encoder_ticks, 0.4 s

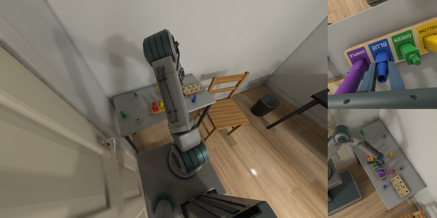R joints -8 43 -33 109 34 39 145, 520 -146 104, -1 -1 -100, 19 98 -1, 21. Torso joints 594. Base. Head -19 55. Camera -9 127 775, 54 -18 -82, -32 -95 0
1961,2534,1678,3291,2436,2488,3701,21,594,0,0,2048,1833,2678

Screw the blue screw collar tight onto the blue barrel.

1957,2537,1674,3289,2433,2487,3707,36,594,0,0,2048,1833,2678
